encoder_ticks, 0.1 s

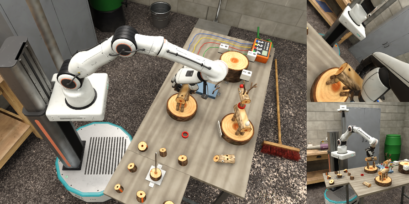R joints 6 46 68 -20 124 145, 623 34 1019, 9 27 -96, -92 39 2, 49, tips 21 28 176, 33 98 178, 9 98 178, -14 61 80, -31 59 72. Torso joints 595. Base. Camera 446 -801 2026, 0 60 -80, 100 -1 0
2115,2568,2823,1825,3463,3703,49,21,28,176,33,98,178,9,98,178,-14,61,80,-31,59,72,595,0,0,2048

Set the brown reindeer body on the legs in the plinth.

2117,2568,2842,1857,3420,3719,34,22,56,170,32,83,174,8,84,173,-15,61,79,-30,59,72,595,0,0,2048
